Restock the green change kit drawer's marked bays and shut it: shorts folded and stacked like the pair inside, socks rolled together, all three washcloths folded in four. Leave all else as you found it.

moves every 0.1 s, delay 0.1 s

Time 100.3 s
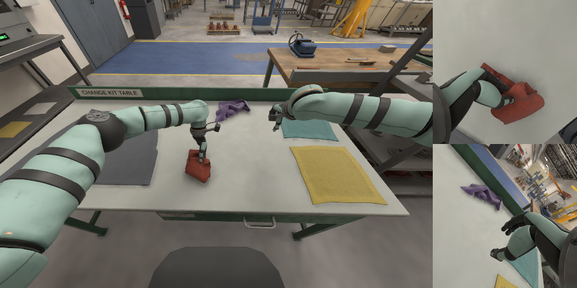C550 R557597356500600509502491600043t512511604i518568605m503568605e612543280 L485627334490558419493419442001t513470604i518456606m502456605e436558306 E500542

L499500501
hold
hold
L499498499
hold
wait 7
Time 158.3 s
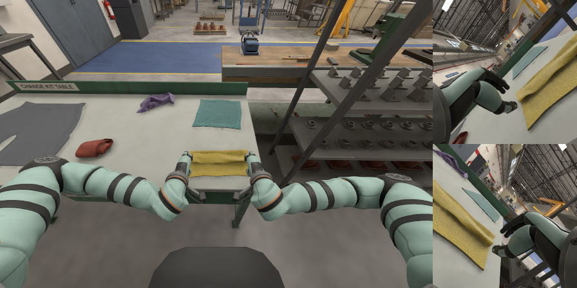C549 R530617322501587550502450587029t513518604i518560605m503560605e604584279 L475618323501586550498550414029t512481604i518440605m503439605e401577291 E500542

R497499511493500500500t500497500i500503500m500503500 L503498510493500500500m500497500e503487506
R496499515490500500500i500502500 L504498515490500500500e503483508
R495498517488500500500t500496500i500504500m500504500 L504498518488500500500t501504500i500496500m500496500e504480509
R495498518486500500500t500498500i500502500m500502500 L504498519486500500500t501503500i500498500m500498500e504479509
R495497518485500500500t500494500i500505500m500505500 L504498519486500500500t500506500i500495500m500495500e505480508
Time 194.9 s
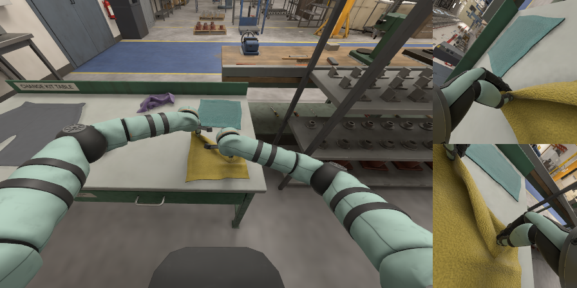C549 R516631344498600494539506592000t512538605i518542605m503539605e575589291 L479628373500600500498500400000t513465603i518454605m505455604e422564303 E500542

Ri495475484m502487492
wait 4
Rt507534477
hold
hold
R501496499500499500500
R501492500500498500500
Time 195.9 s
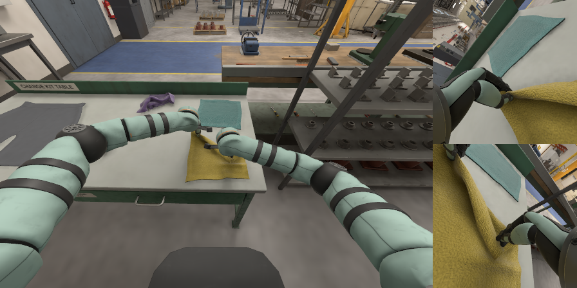C549 R516631344498600494539506592000t512544603i518539604m503537605e575589291 L479628373500600500498500400000t513465603i518454605m505455604e422564303 E500542

R502487502501497500500
R504483503501496500500
R506480505502494499500
R506479507503493499500
R506481509502493499500t500493501i500503501m500505501
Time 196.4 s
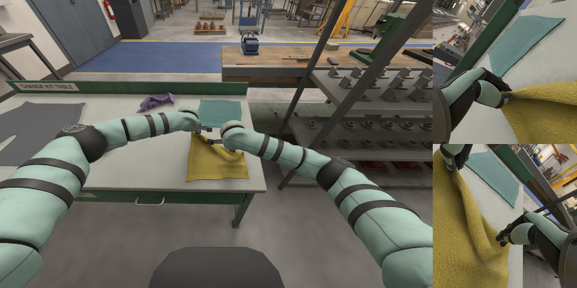C549 R518623347499600496531504595000t512544603i518539604m503537605e578586292 L479628373500600500498500400000t513465603i518454605m505455604e422564303 E500542

R506485510502493500500
R507489510502493500500i501502501
R507493511502493499500t499496500i500499500
R507496512501493500500m499502501
R507498514501493500500t498495500i500499500
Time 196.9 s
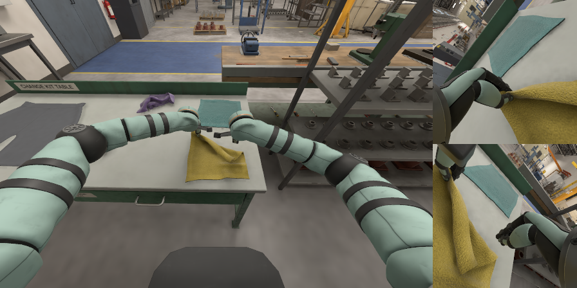C549 R522618353500600500518500598000t512542602i520543606m504539605e582582293 L479628373500600500498500400000t513465603i518454605m505455604e422564303 E500542

R507499515501493500500t498496500
R508500516500493500500t498497500
R508501515500494500500t498498500i501499500
R507501514500495500500m500502501
R504500510500496500500
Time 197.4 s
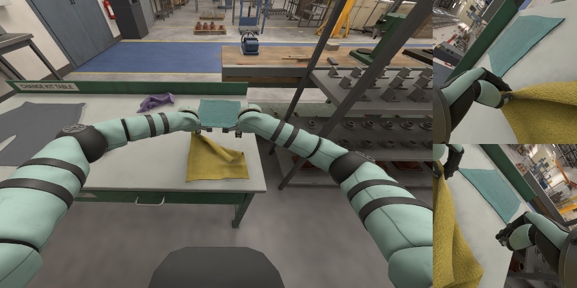C549 R526618362500600500505500600000t512541601i520541605m503539604e584580293 L479628373500600500498500400000t513465603i518454605m505455604e422564303 E500542

R502499505t498498500
R501499501501499501500
Rt497498500
R500498499
hold
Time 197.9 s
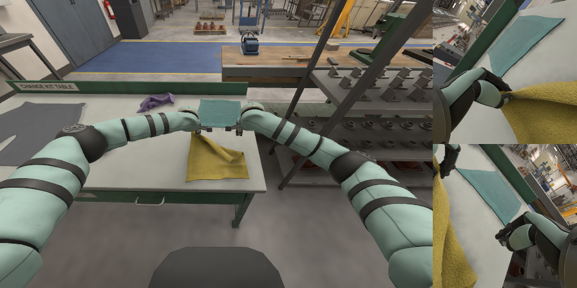C549 R527619365500600500502500600000t512541601i521541605m503539604e585579293 L479627373500600500498500400000t513465603i518454605m505455604e422564303 E500542

Ri500501500
Rt497498500
R499499498t497497500m499503501
R499499496500501500500t497494501i501503501m499505501
R498498493500503500500t496487501i501508502m499511501
R497498489500505500500t497486502i501510503
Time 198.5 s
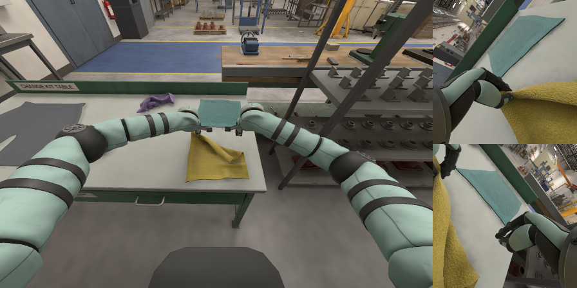C549 R527619364500600500503500600000t512539601i522544606m503541604e584579293 L479628373500600500498500400000t513465603i518454605m505455604e422564303 E500542

R495499486500506499500t497488501i499508501m500509501
R494499485500506499500t500491501i499507500m501508501
R494499485500507500500i498505499
R494499485500507500500t502493501i499510499m501507500e496502501
R493500485500507500500t502498501i499506499m500503500e494502501
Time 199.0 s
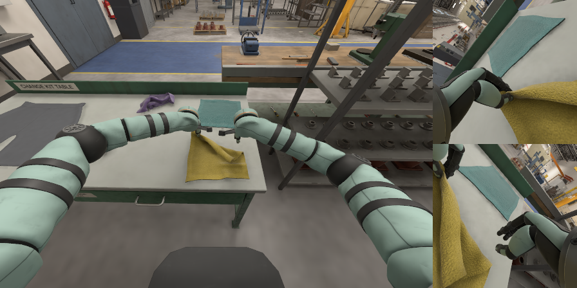C549 R524619357500600500515500599018t509523602i520553608m503554606e583581292 L479627373500600500498500400000t513465603i518454605m505455604e422564303 E500542

R493500485500507500500t502494501i499508499m500507500e493504501
R493500485500507500500t501497501i499503499m500503500
R492501486500507500500t501492501i499507499m500508500
R491502486500507500500
R491503485499507500500
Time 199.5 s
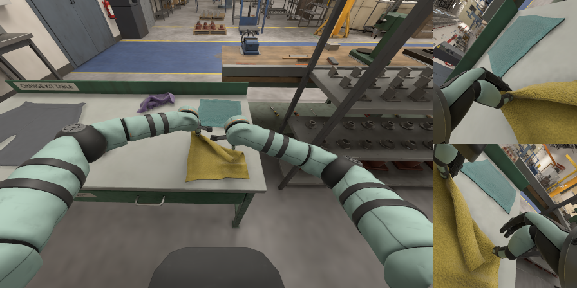C550 R520620349500600501528500596035t511516604i519563606m503563606e580584292 L479627373500600500498500400000t513465603i518454605m505455604e422564303 E500542

R491505484499507500500t501499500i499501499m500502499
R491507485500507499500
R492508488500507500500
R494508492500507500500
R497510495500505500500
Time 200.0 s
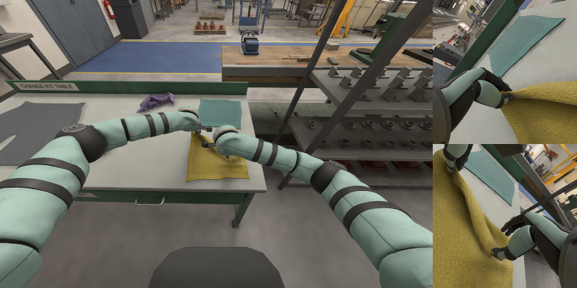C550 R515624342500600500541500591040t512513604i518565605m503566605e574588292 L479627373500600500498500400000t513465603i518454605m505455604e422564303 E500542

R499512498
R500512499
R501512499
R501509499
R500506498
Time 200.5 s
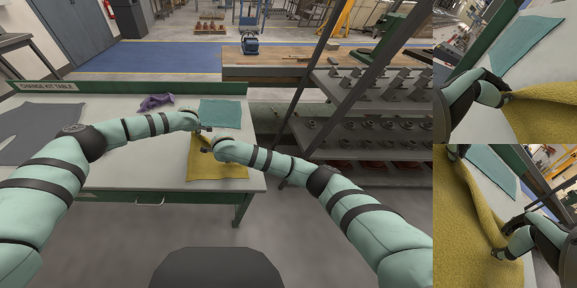C550 R514632342500600500544500590040t512513604i518565605m503566605e572592290 L479627373500600500498500400000t513465603i518454605m505455604e422564303 E500542

R500503498
R500500499
hold
Rm501500500
Ri500500501
Rt500505500i500495500m500495500
hold
Ri500495500
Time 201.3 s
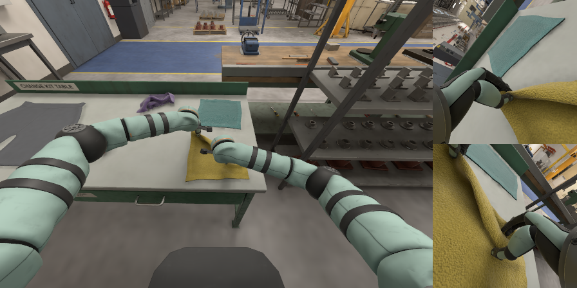C549 R514633342500600500544500590038t512514604i518565605m504565605e572592290 L479627373500600500498500400000t513465603i518454605m505455604e422564303 E500542

Rt500504500i500495500m500496500
Rm500496500
Rt500503500i500495500m500496500
Rt500504500i500495500m500496500
Ri500495500m500496500
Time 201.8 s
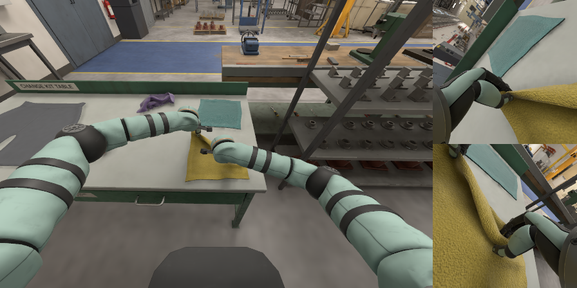C550 R514633342500600500544500590026t513520604i518558605m503558605e572592290 L479627373500600500498500400000t513465603i518454605m505455604e422564303 E500542

Rt500504500i500495500m500496500
Rt500504500i500495500m500496500
Rt500504500i500494500m500496500 Lt505467479
Rt500504500i500494500m500496500
Rt500505500i500493500m500496501
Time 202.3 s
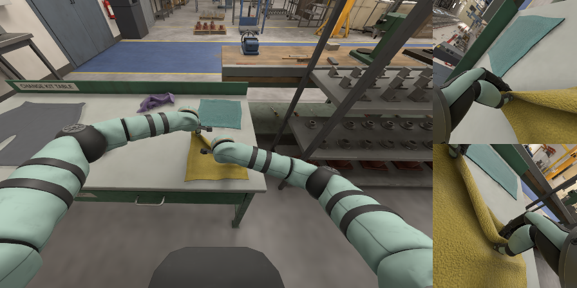C550 R514633342500600500544500590015t513524605i518551606m503553605e572592290 L479627373500600500498500400000t513465603i518454605m505455604e422564303 E500542

Rt500505500i500493499m500495500
Rt500506500i500492499m500495500
Rt499507499i500492498m500494499 Li497524486
Rt499503499i499497499m500494500
Ri499498499m500493499
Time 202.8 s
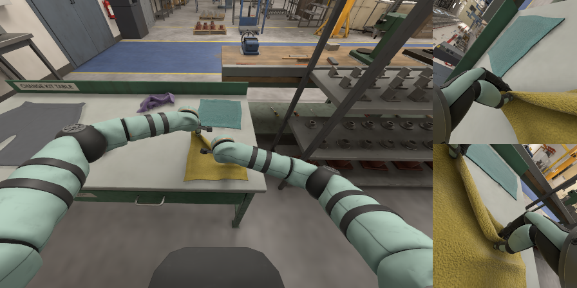C549 R514633342500600500544500590009t513526606i518546607m503548606e572592290 L479627373500600500498500400000t513465603i518454605m506455604e422564303 E500542

Rm500493499
Rm501492499
Rt500513496i500492497m501496497
Rt502528489i499483492m501491494
Rt504540479i497475486m501487491
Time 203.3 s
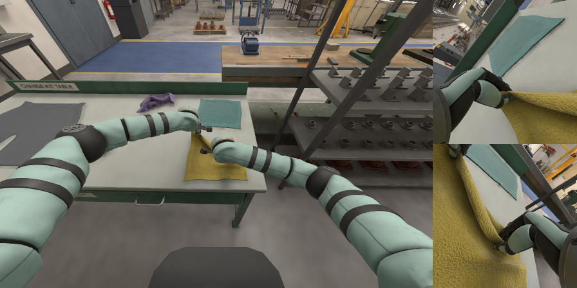C549 R514633342500600500544500590006t514525605i518545606m503543606e572592290 L479627373500600500498500400000t514465603i519454605m506455604e422564303 E500542

Rt505541477i497473484m501485491
hold
hold
hold
R501497499
R501494500i497473484
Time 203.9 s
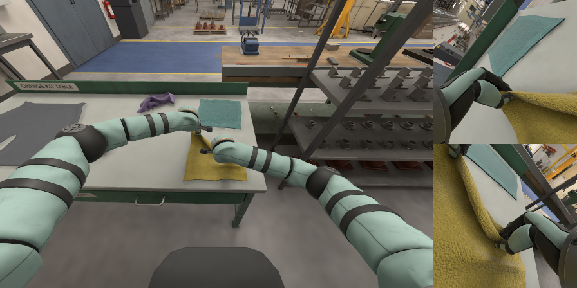C549 R514633342500600500544500590003t514528605i518544606m504544606e572592290 L479627373500600500498500400000t514465603i519454605m506455604e422564303 E500542

R501490502
R502486504
R502484504e501490505
R502484503
R502487502
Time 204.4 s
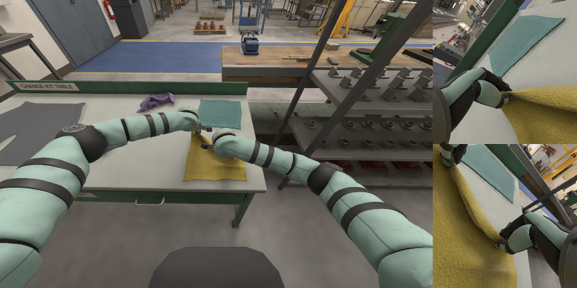C549 R515627344500600500544500590003t514528605i518544606m504544606e573590291 L479627373500600500498500400000t514465603i519454605m506455604e422564303 E500542

R501492501
hold
hold
R500498499
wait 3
R502497500500499500500
R503496502500498500500 L500497499
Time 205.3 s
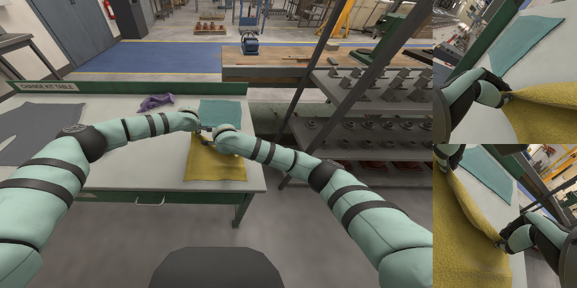C549 R516625345500600500544500590003t514528605i518544606m504544606e573588292 L479628373500600500498500400000t514465603i519454605m506455604e422564303 E500542

R506495506500496500500 L499496499
R508493509500494500500 L499495499
R510492511501493500500 L499494500
R511492513501492500500 L498494501
R510493513500491500500 L498495501
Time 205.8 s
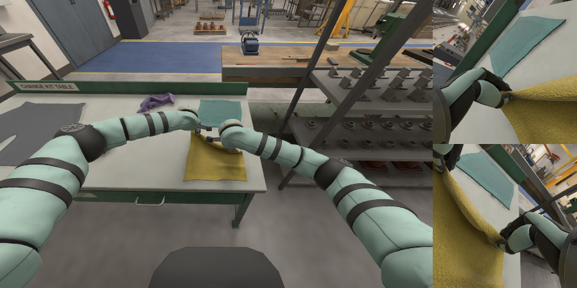C549 R519622349500600500536500593003t514528605i518544606m504544606e577585293 L479626374500600500498500400000t514465603i519454605m506455604e422563303 E500542

R510494514500491500500i497472484 L498495501
R508495514500492500500 L498495501
R506496514500492500500 L498496501
R505497515500493500500t504540477m500484491 L498496501
R505498515500494500500 L499497501
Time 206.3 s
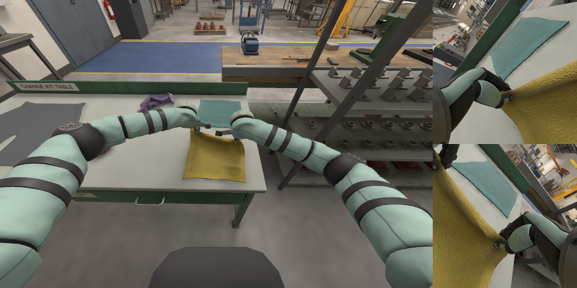C549 R524620358500600500520500598003t515528605i518544606m504544606e582581293 L478624375500600500498500400000t514465603i519454605m506455604e422562303 E500542

R504499515501495500500 L499498501
R503500516501496500500 L499498502
R503501516500496500500 L499498502
R502502516500496500500 L499499502
R502503516500496500500 L499499502
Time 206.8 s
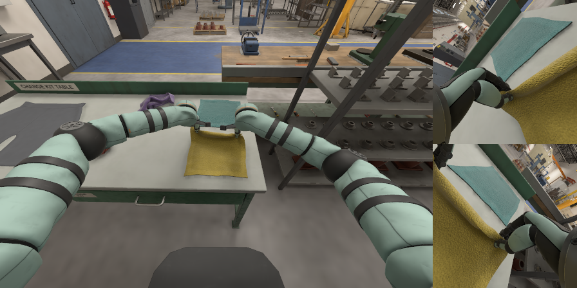C549 R526621367500600500510500599003t515528605i518544606m504543606e580579294 L478624376500600500498500400000t514465603i519454605m506455604e423562304 E500542

R502503516501496500500 L500498503
R501503515501497500500 L500498503
R501503513500497500500 L500498502
R500503508
R501501504500499500500
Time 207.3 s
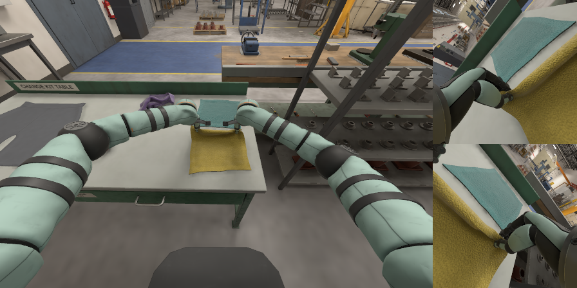C549 R526623376500600500503500600003t515528605i518544606m504543606e576578296 L478624378500600500498500400000t514465603i519454605m506455604e424563304 E500542

R500499501 L499498499
R500499499
hold
hold
R501497497501500500500 L500497497501500500500
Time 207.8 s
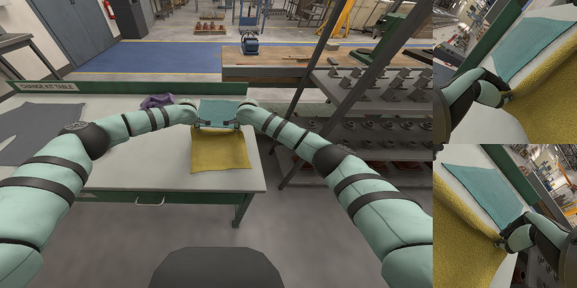C549 R526624378500600500502500600003t515528605i518544606m504543606e574578297 L478624379500600500498500400000t514465603i519454605m506455604e424563304 E500542

R501496495502500500500 L500496494502500500500
R501496492504499500500 L501494490503500500500e493495499
R502495489505499500500 L501491486504499500500
R502494486506499500500e514502495 L501490483506499500500
R502494485507499500500 L501491482507499500500
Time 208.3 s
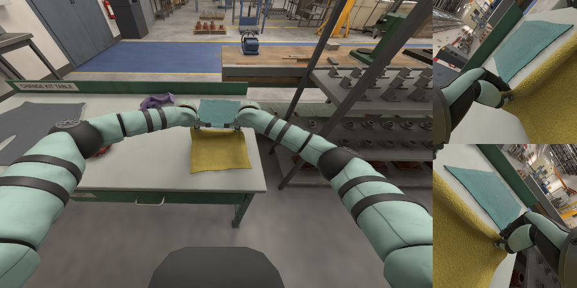C550 R527623375500600505501495600003t515528605i518544606m504543606e579579295 L478621375500600505499505400000t514465603i519454605m506455604e421560303 E500542

R502495485507499500500 L502492481507499500500
R503496485507499500500i497471483 L502493481507499500500
R503497485507499500500 L501494481506499500500
R502498485506499500500m501484490 L501496481506499500500
R503498485506500500500 L502497482507499500500
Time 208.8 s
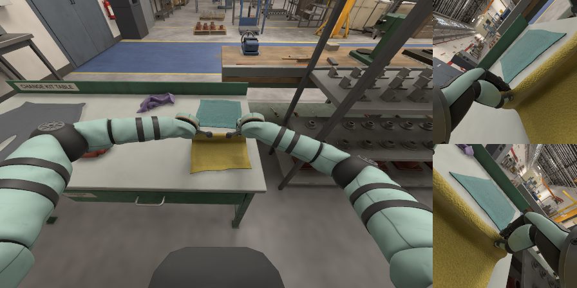C549 R528621368500598519499481598002t515529605i518544606m504543606e587582290 L479618366500598518501518402000t514465603i519454605m506455604e414561301 E500542

R503499485507499500500 L502498482507499501500
R503500485507499500500 L502500481507499501500
R502501485507499500500t503540477 L502501481507499500500e498508498
R502502485507499500500e510507490 L502503480507499500500e499509498
R503503485507499501500e510507489 L502504480507499501500
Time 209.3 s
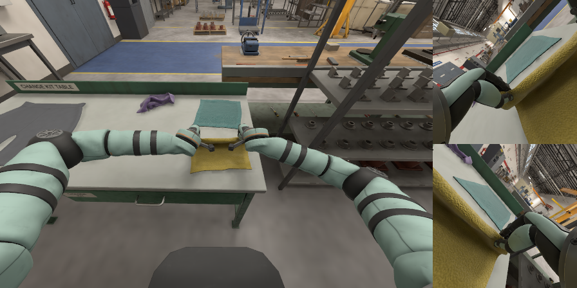C549 R528621360499595531497469595002t515529605i518544606m503544606e593587285 L480618357500595532502532405000t514465603i519454605m506455604e411565299 E500542

R503503485507499501500m501483490e508508488 L502506481507499501500
R503505485507500500500e507510488 L502507481507499501500
R503506485508500500500e506510488 L502507482507499500500
R503507486508499500500 L502507482507499500500
R502506488507499500500 L502508483506499501500
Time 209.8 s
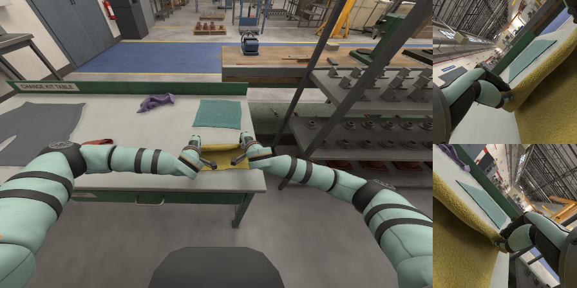C549 R530624353498590544497456590002t515530605i518545606m504544607e598592278 L481622347498590544504544411000t514465603i519454605m506455604e411573297 E500542

R502506488506499500500 L501509484506499501500
R502508489505499500500m501482489 L501510485506499500500
R502509490505499500500 L501511486505499500500
R502509491505500500500 L501511488504499501500
R502508492504500500500 L501510490503500501500e504510497
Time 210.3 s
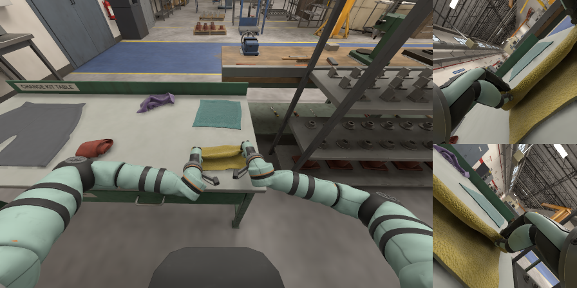C549 R530628347497585553495447584002t515530605i518545606m503544607e600596272 L482627339497584554506554416000t514465603i519454605m506455604e412583294 E500542

R501506495503499500500i496470482 L500507493502500500500e503505499
R501503497 L499504496
R501500499501500500500 L499502498
hold
L499499499
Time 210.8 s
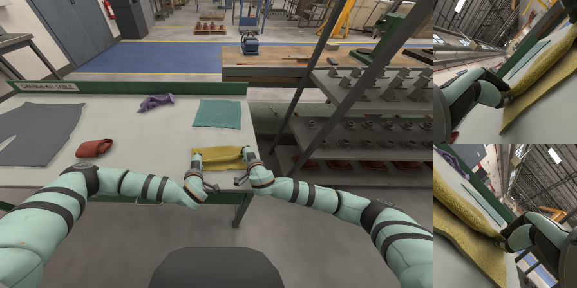C549 R531631345496582557494443582002t516530605i518545606m503545607e601598269 L482631336497582557506557418000t514465603i519454605m506455604e413587292 E500542

L499498499501500501500
R501499500
hold
L499499500
R501499501 L499499502
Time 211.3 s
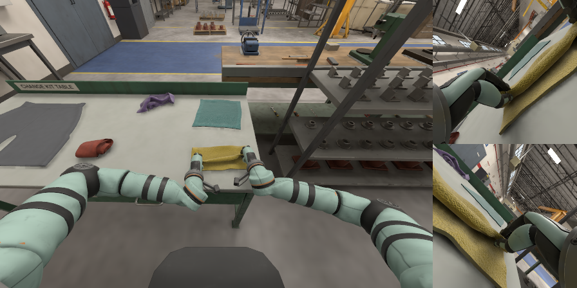C549 R531631345496582557494443582002t516530605i518545606m503545607e601598269 L482631336496582558505558419000t514465603i519454605m506455604e413587292 E500542

R501499503 L498499504
R500498504 L498499505
R500498503 L498499505
L498499503
hold
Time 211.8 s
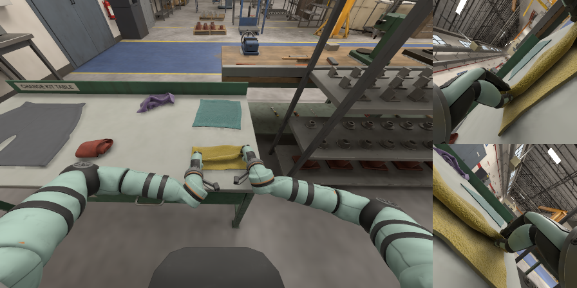C549 R531631346496582557494443582002t516530605i518545606m503545607e601598269 L482631338496582558505558419000t514465603i519454605m506455604e413586293 E500542

L499498500
hold
R501499501t503539478i496471483 Lt504468480i497524487
Rt501530485i497479489m501488492 Lt503476487i497517491m498507496
Rt498511496i499496497m500501497 Lt500495497i498503497m498498499
Rt497496500i499508499m500509498 Lt499509501i499493500m498491501
Rt497493500i499510499m500509498 Lt499512502i498491501m500491501
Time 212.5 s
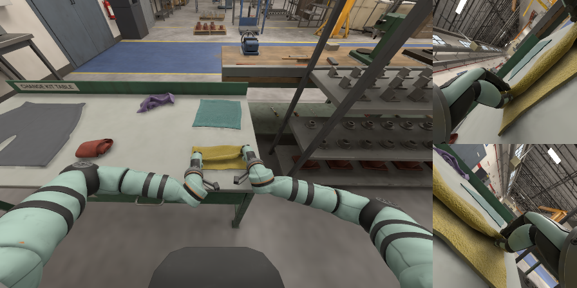C549 R531631346496582557494443582003t516530605i518546606m503547607e601598269 L482631338496582558505558419000t514465603i519453605m504454604e413586293 E500542

Rt497492500i499509498m500507498 Lt499513502i499493501m500492501
Rt498494500i500506499 Lt500507501i499495500m500497500
Rt499499500i500501500m500501500 Lt500502500i500499500
Rt500501500m500499501 Lt500499500i500501500m500501500
Rt501508498i500499500m500499500
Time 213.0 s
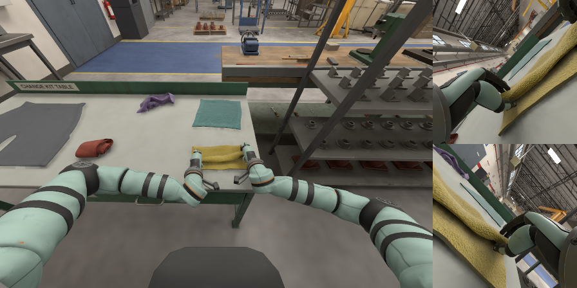C549 R531631346496582557494443582021t512523605i517556605m503556605e601598269 L482631339496582557505558418020t513477605i517444606m503445605e413586293 E500542

Rt502517495i500493498m500496498
Rt502519494i500491497m500495498
Rt501513496i500493498
Rt500506498i500496499m500498500
Rt499502499i500498499m500499500
R500498498t499499500i500499500m500500501
R500497497t499498501i500500501m500501500 L500497497499500500500
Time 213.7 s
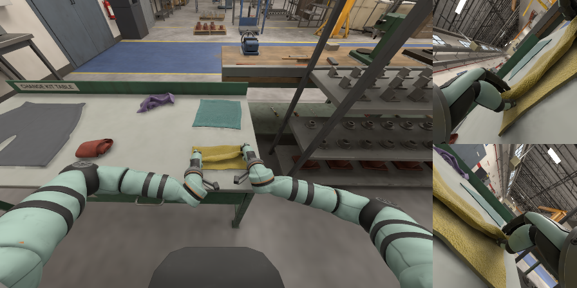C549 R531631346496582557494443582006t514534602i517553604m503552604e601598269 L482631339496582557505558418018t513476605i517445606m503445605e413586293 E500542

R500495495499500500500t499497501i500501500m500501500 L500495494
R499491493497500500500t499498501i500501500 L499491492497500499500
R499486493495500499500t500498501i500501500e503492505 L499487493495500499500e496493502
R500481499490500499500e501485513 L499482500490499499500e496484506
R500479506485500499500m500500501e499481519 L500479506485500499500e496478509
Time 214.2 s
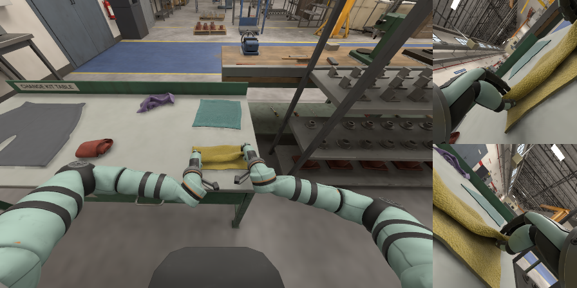C549 R531628344496584554494446584011t513530603i518555605m503553604e602597270 L481628336497585553506553416018t513476605i517445606m503445605e411585293 E500542

R499482509483500498500t500498500e496480521 L500482509483500499500e496476509
R499488510483500498500t500497500i500499500e493481520 L500488510483500499500t500499500i500502500e499478508
R499493508483500498500t500496500i500498500e492483519 L500493511484500498500i500501500m500501500e501480508
R498497507483500498500t500498501i500499501m500499500e490485518 L501497512484500498500t500498500i500502500m500502500
R497498507483500499500t500502500i500499500 L502498513483500499500t500495499i500504499
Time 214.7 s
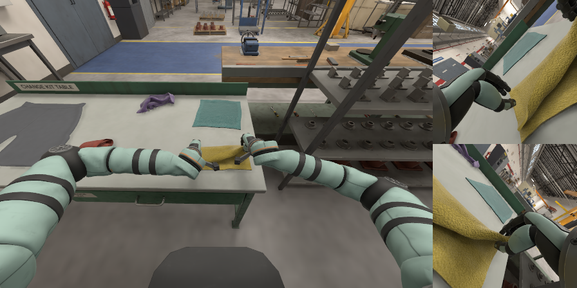C549 R531621348499597525493475596014t513527604i518554605m503553605e600587280 L482621340498597525507525404017t513476605i517446606m503446605e410573297 E500542

R497499507484500499500t501511497i500495498m501496498 L503499514484500499500t500498500i500502500m500502500
R497500506485500499500t502520493i500488496m501493497 L503500513486500498500
R497500505487501499500t502518493m500493497 L503500511488500498500
R497500502491500499500t501513495i499492497m500496499 L502500508491500499500
R498500501495500499500t500511496i499494498 L501500504495500499500
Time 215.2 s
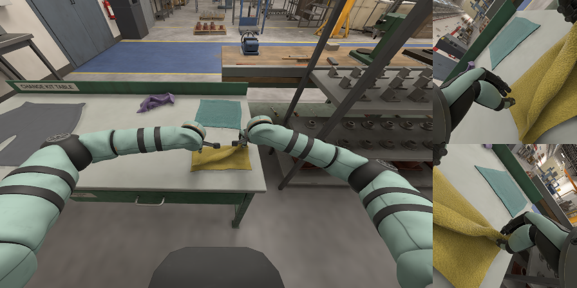C549 R529622351500600496493504600003t514533603i518550604m504549603e593581288 L483622347500600496507496400012t513473605i517448606m503448605e414568300 E500542

R499499500498500500500t500508497i500496499m500499500 L501499501498500499500
Rt500505498i500497499
Rt500503500i500498500m500500501
Rt499501500i500499500
Rt499500500i500499500
Ri500499500
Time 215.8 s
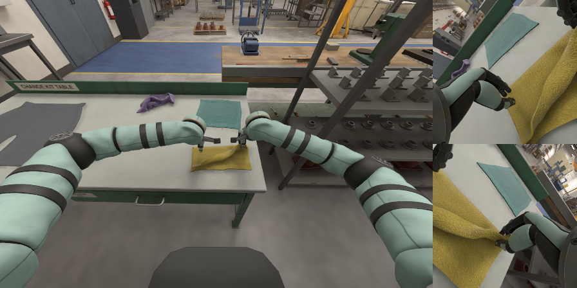C549 R529623351501600491493509599006t513531604i518552605m503549605e592580289 L484623348501600491507491401012t513473605i517448606m503448605e415567301 E500542

hold
Rt500501500
Rt500500501i500499500
Ri500501500
Ri501500500
Ri500499500
Rt500501499
L500498499
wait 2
R500498497502500500500
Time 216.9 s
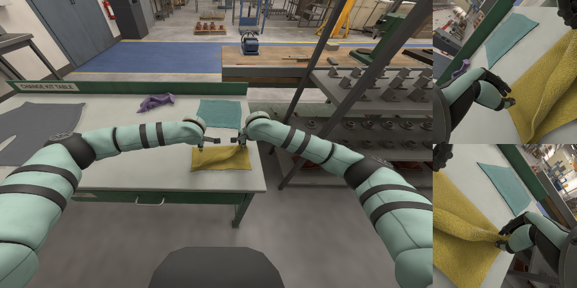C549 R529623351501600491493509599008t513530604i518552605m503549605e592580289 L484623348501600491507491401012t513473605i517448606m503448605e415567301 E500542

R500498496504500500500
R500499495507500501500
R501500493510500501500
R501501491513500501500
R501502490514500501500
